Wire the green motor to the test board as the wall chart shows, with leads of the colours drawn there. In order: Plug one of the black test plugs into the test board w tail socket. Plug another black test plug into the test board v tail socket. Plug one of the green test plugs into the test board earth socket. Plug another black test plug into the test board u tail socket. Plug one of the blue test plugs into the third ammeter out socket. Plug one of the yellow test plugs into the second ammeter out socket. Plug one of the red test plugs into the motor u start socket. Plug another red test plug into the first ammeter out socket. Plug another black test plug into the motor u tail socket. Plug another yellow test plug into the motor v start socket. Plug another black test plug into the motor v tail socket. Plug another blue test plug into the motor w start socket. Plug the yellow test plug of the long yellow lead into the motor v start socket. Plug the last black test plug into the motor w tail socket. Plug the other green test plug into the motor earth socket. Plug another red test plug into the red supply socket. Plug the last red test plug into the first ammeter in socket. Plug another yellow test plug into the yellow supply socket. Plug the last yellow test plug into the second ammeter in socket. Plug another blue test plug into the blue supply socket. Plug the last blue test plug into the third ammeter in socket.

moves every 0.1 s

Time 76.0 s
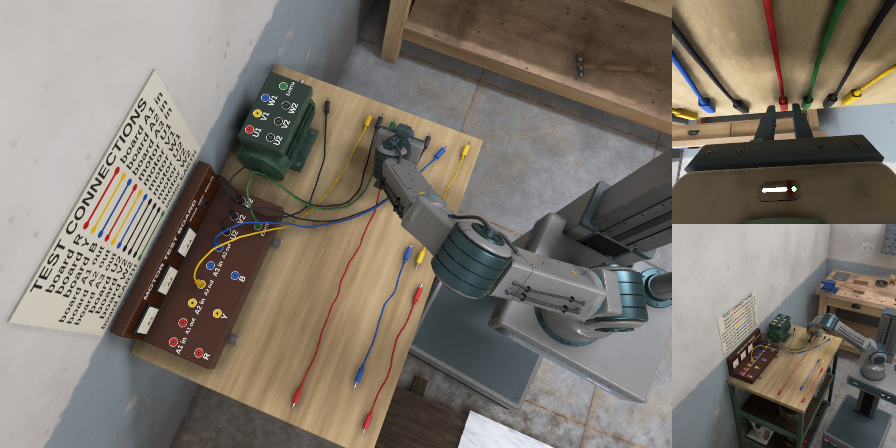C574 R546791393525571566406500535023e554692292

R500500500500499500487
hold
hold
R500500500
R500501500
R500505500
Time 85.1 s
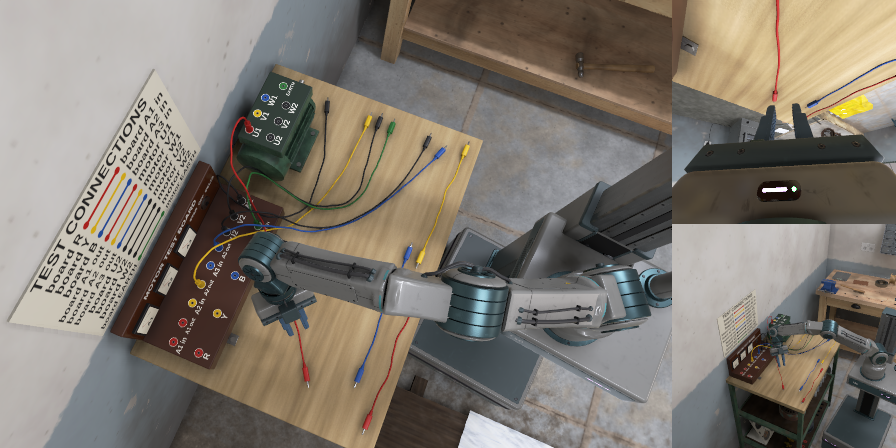C574 R485767266522584450592500540023e554693275

R507529456484517495500
R505530466487513497500
R503527479492508498500
R502520491
R501512497499501500500
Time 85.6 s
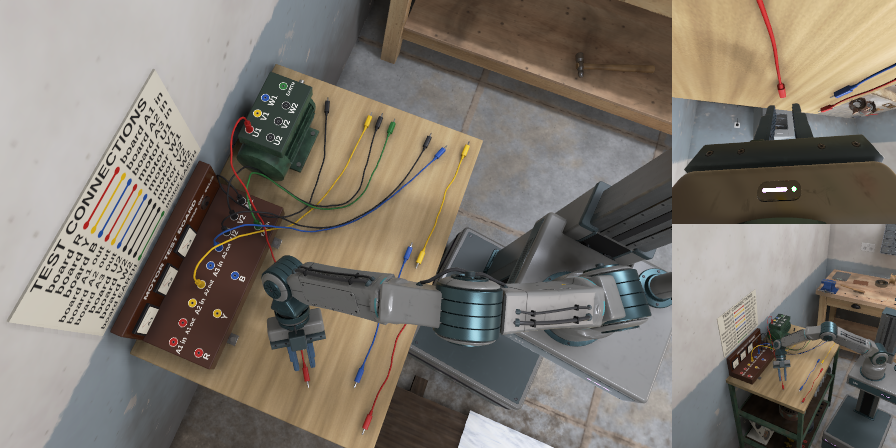C574 R488781251515571431598500521023e553695273

R501506499
R500502500
hold
hold
hold
R501501496
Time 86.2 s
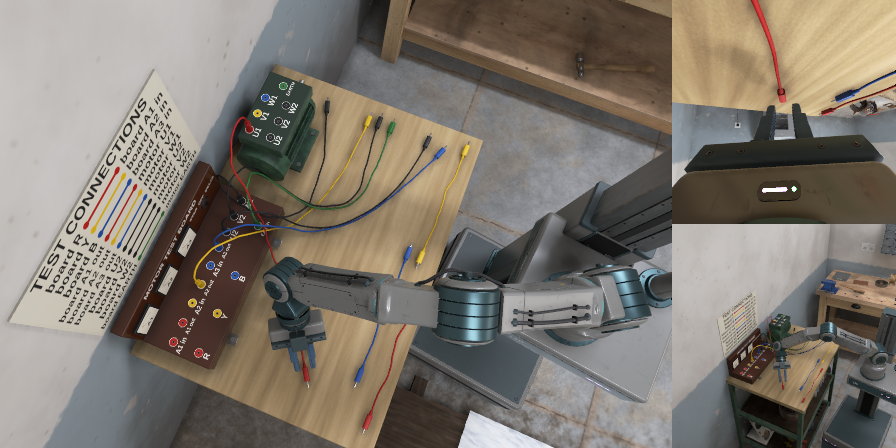C574 R488783250515571431598500521023e552696273

R501503492500499500500
R501506489
R501510489500499500500
R501513493
R500514498
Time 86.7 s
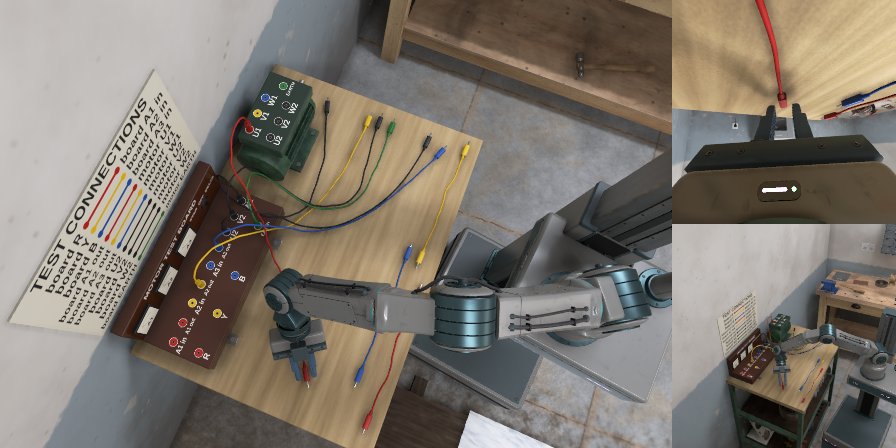C574 R489788246516571431597500523023e551698271

R500511500
R500506500
hold
hold
R500500500500500500487
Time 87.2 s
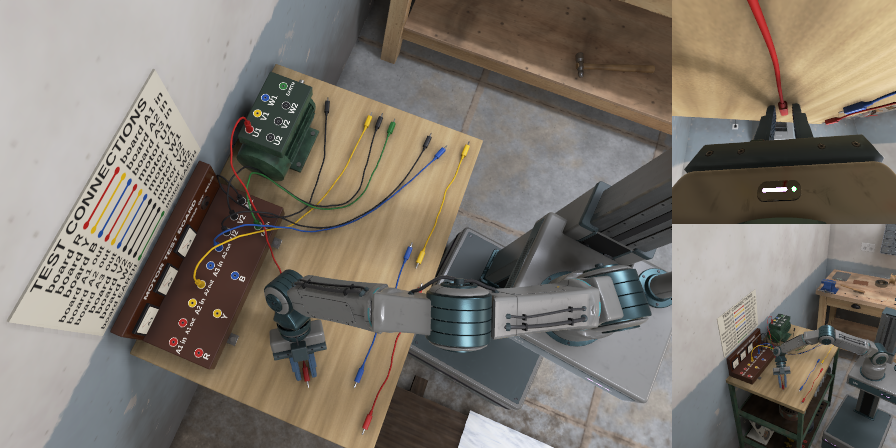C574 R489790246516571431597500522023e550700271

R500501500
hold
hold
hold
R500505500
R501509500
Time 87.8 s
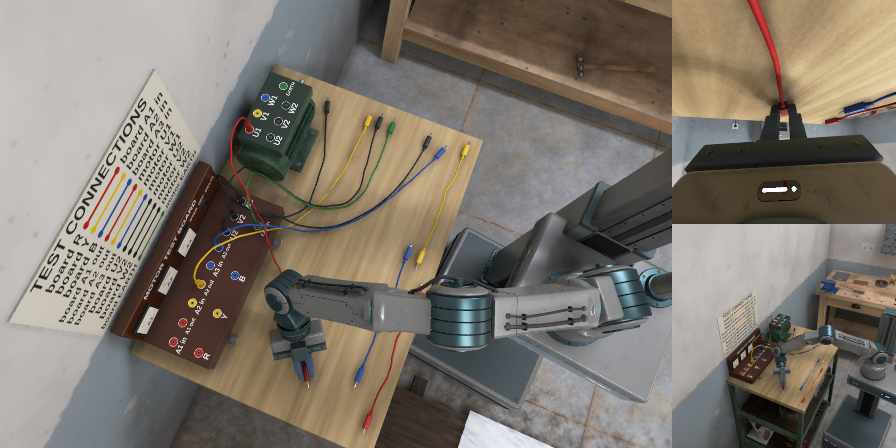C574 R489790246516570431597500522012e550700271

R501509500
hold
hold
R501504500501500500494
R500497500502500500494
R498486501503499500494
